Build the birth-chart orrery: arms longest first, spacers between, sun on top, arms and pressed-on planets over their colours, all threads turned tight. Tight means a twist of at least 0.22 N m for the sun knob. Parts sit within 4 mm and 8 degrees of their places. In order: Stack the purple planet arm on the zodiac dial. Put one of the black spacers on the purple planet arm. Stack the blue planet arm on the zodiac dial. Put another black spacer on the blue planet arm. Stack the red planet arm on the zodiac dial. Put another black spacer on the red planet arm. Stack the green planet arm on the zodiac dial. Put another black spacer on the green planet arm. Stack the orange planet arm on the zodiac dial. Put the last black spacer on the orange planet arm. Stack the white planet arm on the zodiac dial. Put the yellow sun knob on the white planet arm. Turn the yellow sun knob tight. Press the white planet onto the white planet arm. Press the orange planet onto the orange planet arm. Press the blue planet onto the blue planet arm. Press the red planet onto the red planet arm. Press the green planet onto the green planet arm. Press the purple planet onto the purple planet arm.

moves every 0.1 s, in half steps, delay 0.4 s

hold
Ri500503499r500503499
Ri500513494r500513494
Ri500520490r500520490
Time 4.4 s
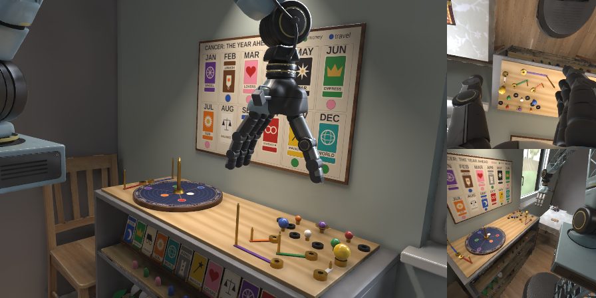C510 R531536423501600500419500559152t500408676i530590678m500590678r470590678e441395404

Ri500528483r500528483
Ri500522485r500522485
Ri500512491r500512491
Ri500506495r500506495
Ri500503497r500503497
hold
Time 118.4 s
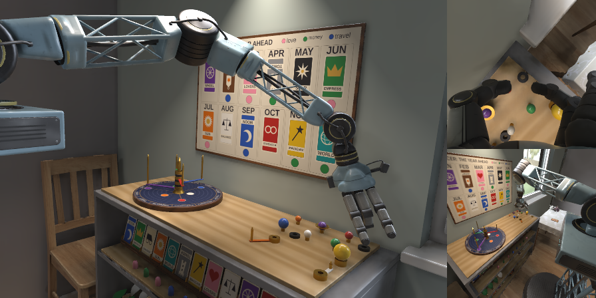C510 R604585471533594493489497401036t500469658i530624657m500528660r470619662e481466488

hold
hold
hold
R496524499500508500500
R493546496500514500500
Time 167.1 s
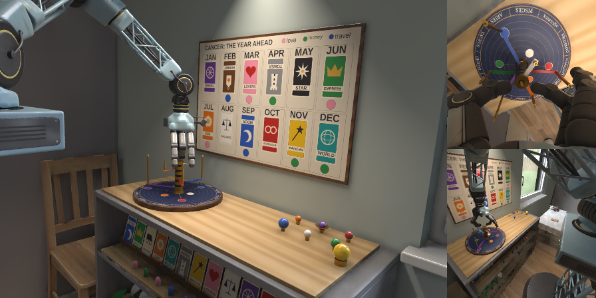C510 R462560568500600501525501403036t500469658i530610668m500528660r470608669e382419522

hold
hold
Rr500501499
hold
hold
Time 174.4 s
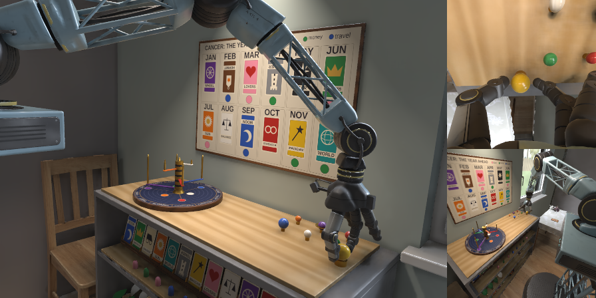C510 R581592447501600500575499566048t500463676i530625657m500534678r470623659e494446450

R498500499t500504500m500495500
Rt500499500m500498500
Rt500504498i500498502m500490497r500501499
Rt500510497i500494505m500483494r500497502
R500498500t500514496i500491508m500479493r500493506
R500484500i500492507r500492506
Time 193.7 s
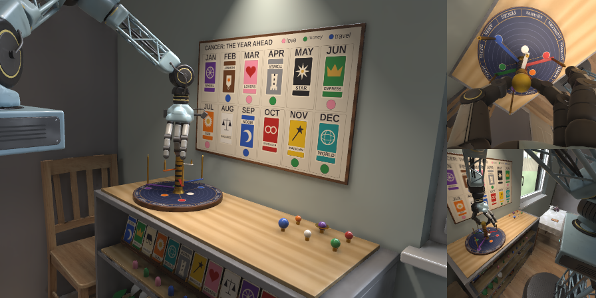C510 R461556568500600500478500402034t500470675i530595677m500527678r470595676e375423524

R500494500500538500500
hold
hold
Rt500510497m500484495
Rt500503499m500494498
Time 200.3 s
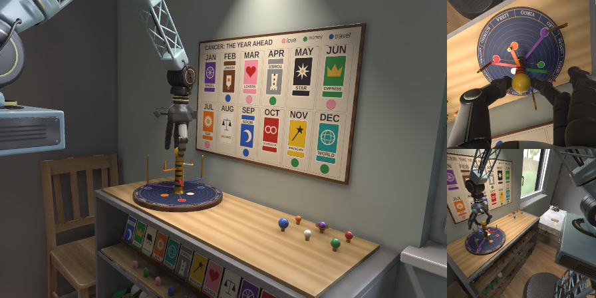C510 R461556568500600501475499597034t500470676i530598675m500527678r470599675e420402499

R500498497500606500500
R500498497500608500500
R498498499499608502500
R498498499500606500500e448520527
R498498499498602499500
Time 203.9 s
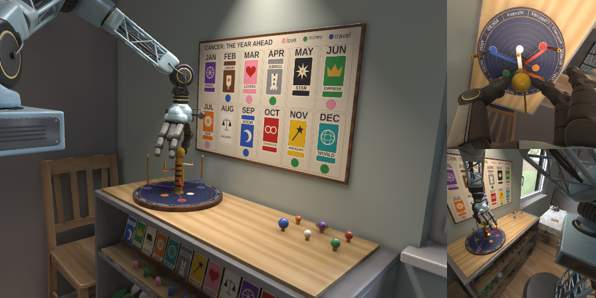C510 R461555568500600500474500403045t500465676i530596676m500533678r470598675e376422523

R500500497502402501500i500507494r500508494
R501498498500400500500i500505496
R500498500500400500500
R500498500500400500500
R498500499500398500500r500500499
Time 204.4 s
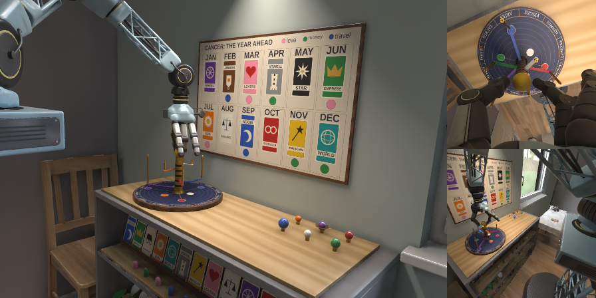C510 R461555568500600500556500417046t500464676i530621660m500533678r470621660e385415518

R498500499500396500500e541480477
R500500500500396500500r500501499
R500500500500396500500i500500499
R501498498500394500500r500503497
R501500498499394502500i500501499r500504496
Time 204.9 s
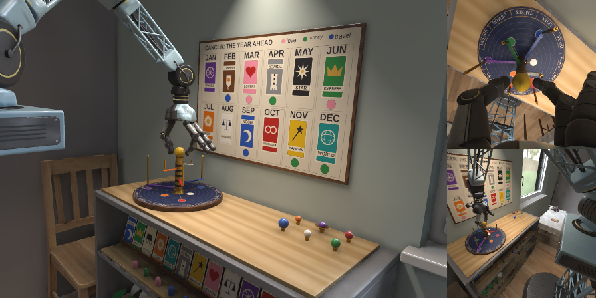C510 R461555568500600500599500484046t500464676i530624657m500533678r470624658e394409514

R500500500500394503500e546488477
R500500500502396501500r500503497
R500500497500394500500
R501498498500392500500
R502498501500390500500r500503497
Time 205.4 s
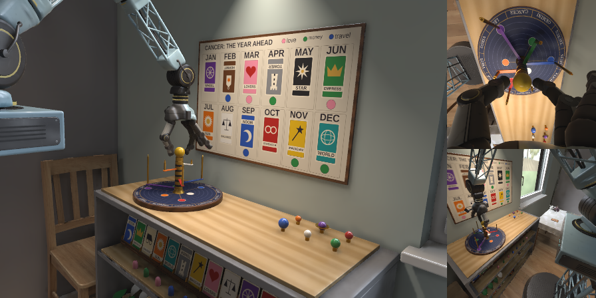C510 R461555568500600500571500570046t500464676i530624657m500533678r470621660e405404507

R502500501500390500500
R498500499500390500500r500503497
R498500499499390502500r500503497e546500477
R501500498499390502500r500503497
R500500500502390501500r500507494
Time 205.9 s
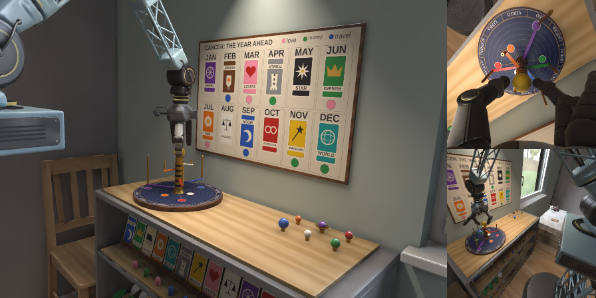C510 R461555568500600500474500597046t500464676i530625657m500533678r470619662e419402500

R500500500502388501500
R501500498500388500500r500508493
R500500500500392500500r500503497e542508478
R499500502500426500500
R500500500500468500500
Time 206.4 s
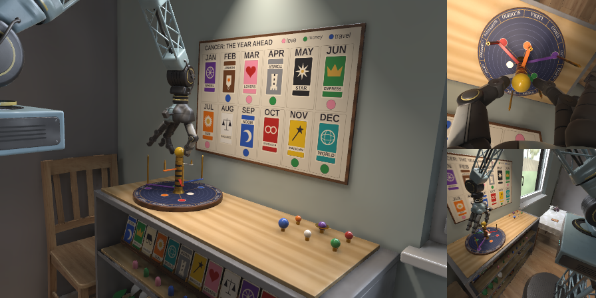C510 R461555568500600500409500541046t500464676i530625657m500533678r470618663e429402494

hold
hold
Rt500501500m500499500
R500502500t500505500m500495500
hold
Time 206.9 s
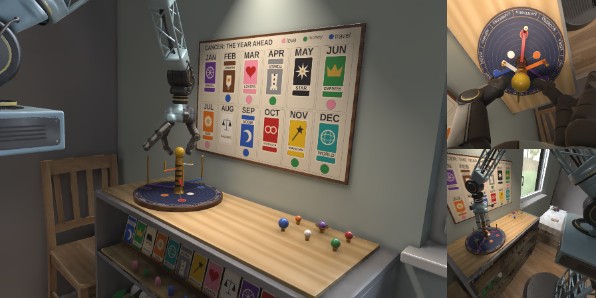C510 R461555568500600500405501469046t500464676i530625657m500533678r470624657e438403490

Rt500505500m500495500
Rt500502500m500495500
Rt500505499i500498502m500492498r500498502
Rt500510497i500493506m500485495r500493506
R500500500500506500500t500514495m500480492
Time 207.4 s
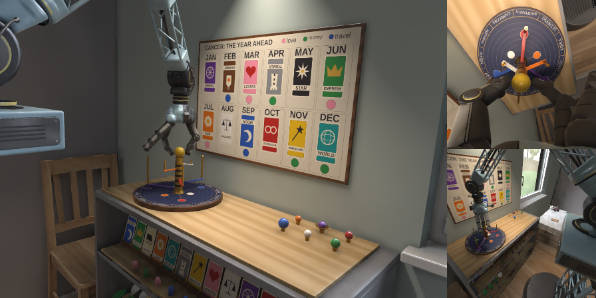C510 R461556568500600500405500470039t500468676i530625657m500529678r470625657e438403490

R500500500500540500500i500493506m500481493r500492506
R500498500500580500500t500515496i500492506m500480493r500492506
R498498499500604500500t500514496i500492506m500479493r500492506
R498498499500612500500i500492506r500492505
R498498499500612500500i500492505r500492505
R500498497500612500500r500492505e447496528
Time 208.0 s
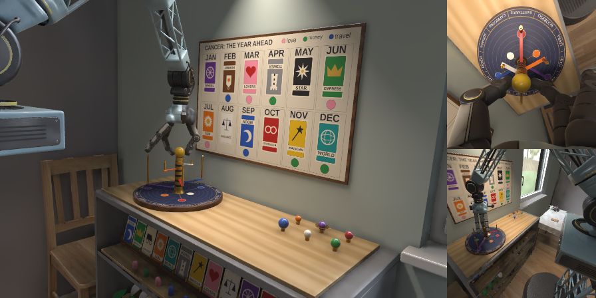C510 R461556568500600500400500496034t500470675i530616664m500527678r470615664e435403492

R500498497500612500500i500497502r500492505
R498498499500612500500i500496502r500492504
R498498499500612500500
R498498499500612500500
R498496499498610499500i500497501r500496502
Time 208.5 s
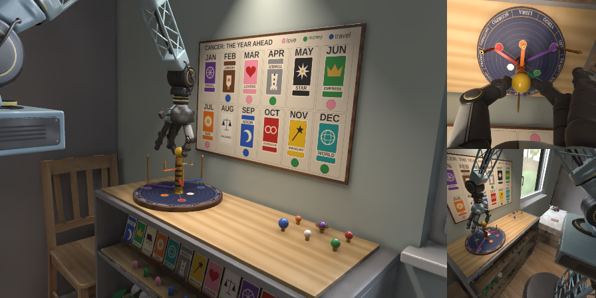C510 R461556568500600500442500582034t500470675i530606671m500527678r470603672e423402498

R498496499498608499500i500496502
R498496499500606500500e448510527
R498496499500606500500i500496502
R498496499500606500500
R498496499500606500500
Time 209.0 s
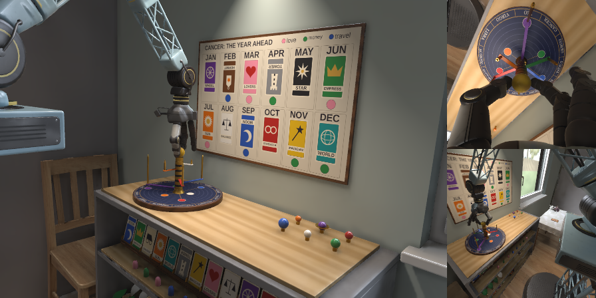C510 R461556568500600500536500593034t500470676i530600674m500527678r470596676e411403505

R498496499500606500500
R498496499500606500500
R498496499500604500500e448524527
R498496499500602500500
R500496500499602502500
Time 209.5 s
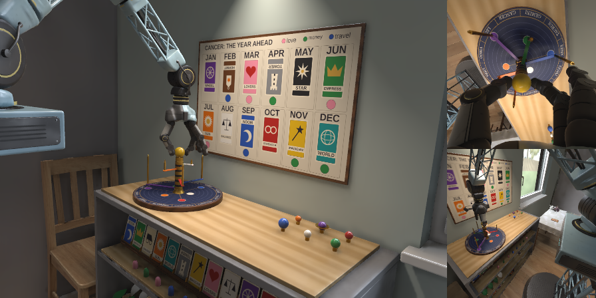C510 R461556568500600501597500526034t500470676i530596676m500528678r470594677e399407511

R500496500499602502500
R500496500500602500500
R498496499500600500500
R498496499500598500500e458530522
R500496500500596500500
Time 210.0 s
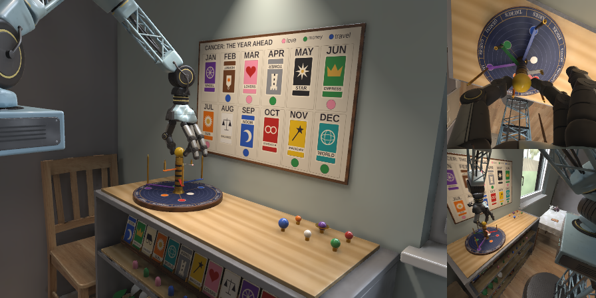C510 R461556568499600500579501439034t500470676i530596676m500527678r470594677e388413517

R500496500500596500500
R500496500500596500500
R500496500500594500500e464532517
R500494500500594500500
R500494500500594500500
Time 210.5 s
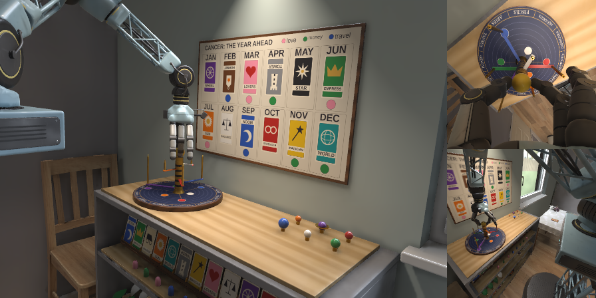C510 R461556568500600500513500401034t500470676i530596676m500528678r470594677e379419522

R500494500500592500500
R500494500500566500500e477524512
R500494500500530500500
hold
hold
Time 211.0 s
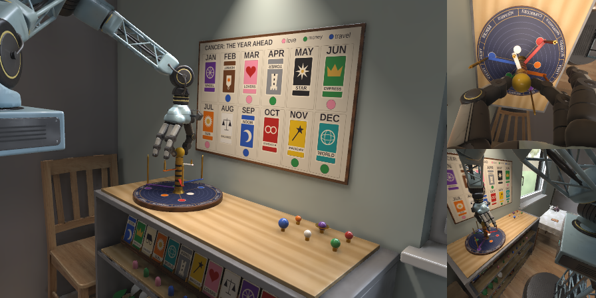C510 R461556568500600500429500430034t500470676i530596676m500528678r470594677e370429527

R500494500500500500500t500512496i500499500m500480493
Rt500505499m500491498
Rt500499500i500501500m500500501
R500494500500492500500i500501500m500501500
R498496499500462500500t500499500
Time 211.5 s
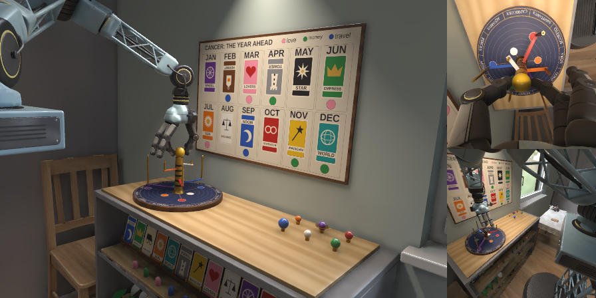C510 R461556568500600500420500440034t500470676i530596676m500528678r470594677e369431528

R500500497500430500500t500499500m500500499
R500502497500410500500t500498499m500501499
R501500498500406500500t500495500m500504500e527470484
R500500500500406500500
R500500500500406500500t500498500i500509495m500503500r500510495
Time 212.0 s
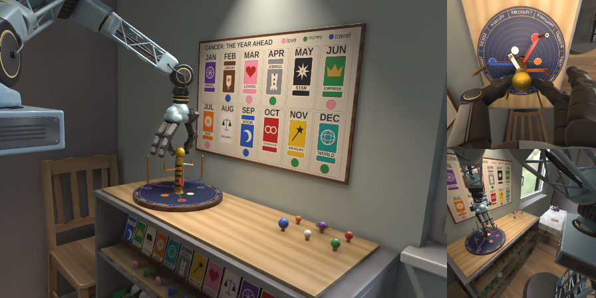C510 R461556568500600500437500423038t500468676i530597676m500530679r470594677e371428526

R500500497500404500500i500516491r500517491e554450470
R501498498500402500500i500516490r500523486
R501498498502400501500i500515490r500519487
R499500502502400501500i500513490
R499500502500400500500i500510492r500507494
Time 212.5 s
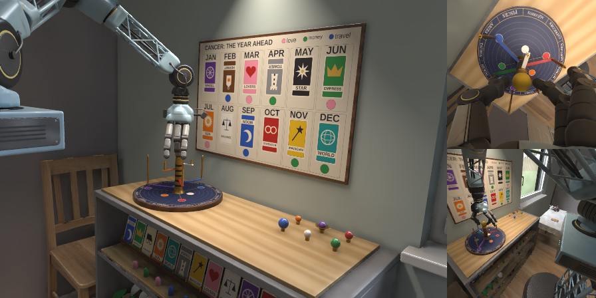C510 R461556568500600500515500401046t500464676i530604672m500534678r470603673e380419521

R500498500500400500500i500505495r500504496
R500498497500398500500i500505496
R500498497500398500500r500503497
R501500498500398500500i500503497r500503497e541482477
R500500500502396501500i500504497
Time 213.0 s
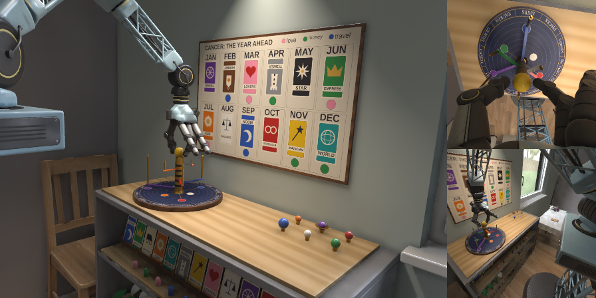C510 R461556568500600500587500450046t500465676i530621660m500534678r470622659e392410515

R500500500502396501500
R501500498500396500500i500503497r500503497
R500498500500394500500
R499500502499392502500r500503497
R500500500499390502500r500503497e545492478
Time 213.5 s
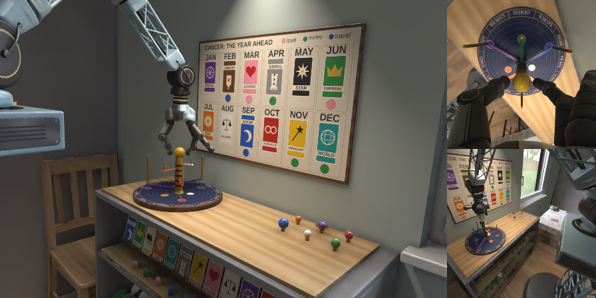C510 R461556568500600500595500530046t500465676i530623659m500534678r470620661e401406509

R501500498500390500500r500503497
R498498499500390500500r500506494
R500500500502390501500
R501500498502390501500
R501500498500390500500
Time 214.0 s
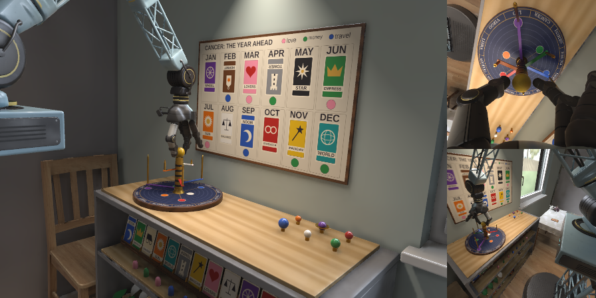C510 R461556568500600500520500598046t500465676i530625657m500534678r470618663e416402502

R500500500500390500500
R500500500500390500500e544504477
R501500498499390502500
R500500500500390500500
R500500500500390500500
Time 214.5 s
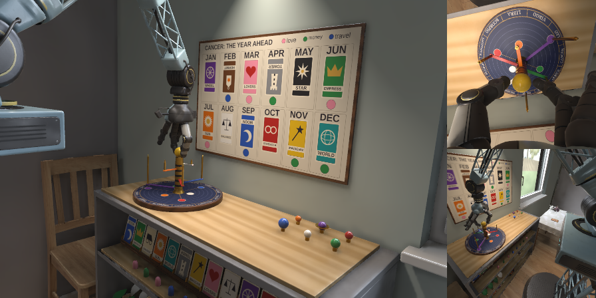C510 R461555568500600500430500571046t500465676i530625657m500534678r470619662e428402495

R500500500502420501500
R500500500502464501500
R500500500500492500500
hold
R500500500m500499500
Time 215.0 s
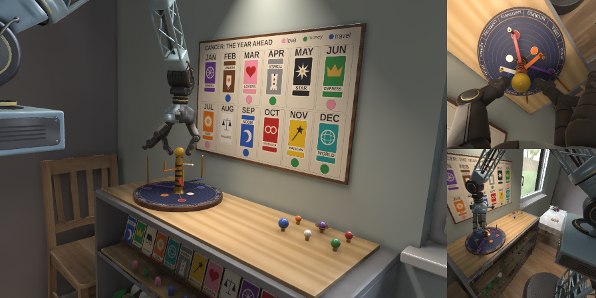C510 R461556568500600500401500487046t500465676i530625657m500534678r470619662e440404489

Rt500504500m500495500
R498502499500502500500t500505500
Rm500495500
Rt500505500m500495500
R500500500t500503499i500499501m500495498r500505495
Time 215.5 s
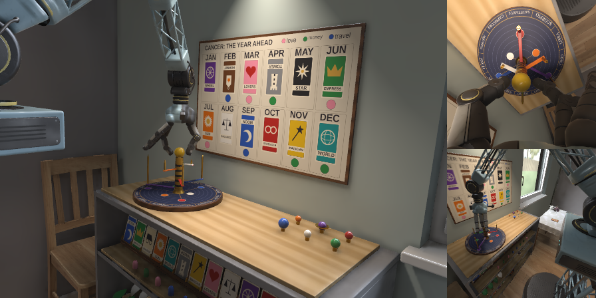C510 R461556568500600500401500484046t500465676i530625657m500533678r470619662e440404489

Rt500508498i500494505m500486496r500502498
Rt500514496i500493506m500478492r500498501
Rt500516495i500492506m500476491r500495504
R500500500500530500500t500517495i500492506m500476491r500495504
R500500500500572500500i500492506r500497502
R500498500500600500500i500492505r500498502
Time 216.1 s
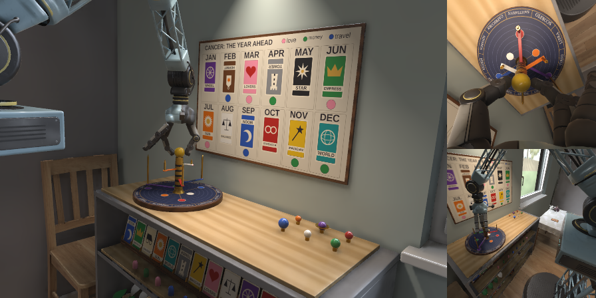C510 R461556568500600500401500484035t500469676i530622659m500527678r470617663e440404489

R500498500500608500500i500492505r500498501e451492526
R500498500500610500500i500492505r500498501
R498498499500610500500i500492505m500475491
R498498499500608500500i500492505
R498498499500608500500i500492504
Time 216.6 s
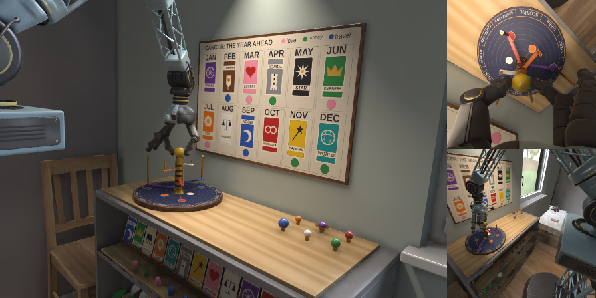C510 R461556568500600500406500535034t500470675i530609668m500527678r470610669e433403493

R498498499500608500500
R498498499500608500500e447502528
R498498499500608500500i500498501r500505497
R498498499500608500500
R498498499500608500500
